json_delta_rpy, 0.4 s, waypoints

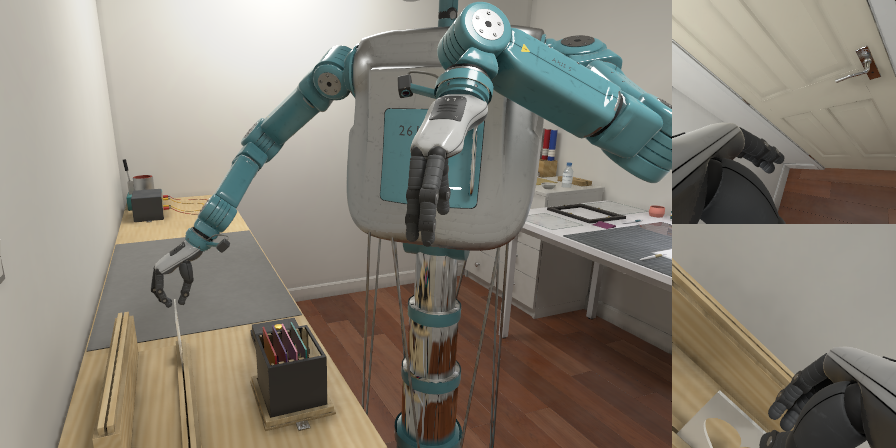R 299 -530 165, 3 -3 -100, 71 -71 4, 13, tips 15 33 125, 21 60 125, 4 61 125. L 526 108 489, 0 0 -100, -100 0 0, 96, tips 15 12 123, 21 -106 124, 4 -106 125. Base. Camera 1050 232 635, -87 -41 -28, -42 91 -1

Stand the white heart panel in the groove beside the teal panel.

{"right": {"position": {"x": 2.0, "y": 0.4, "z": -15.4}, "rotation": {"roll": -0.4, "pitch": -0.4, "yaw": -1.0}, "grip": 0.05, "thumb": {"thumb_x": 0.0, "thumb_y": 6.0, "thumb_z": 0.0}, "index": {"index_x": 0.0, "index_y": -4.0, "index_z": 1.0}, "middle": {"middle_x": 0.0, "middle_y": -5.0, "middle_z": 0.0}}, "left": {"position": {"x": -0.4, "y": -0.2, "z": -0.1}}, "base": {"forward": -0.3, "left": -0.1, "turn_left": 0.0}}
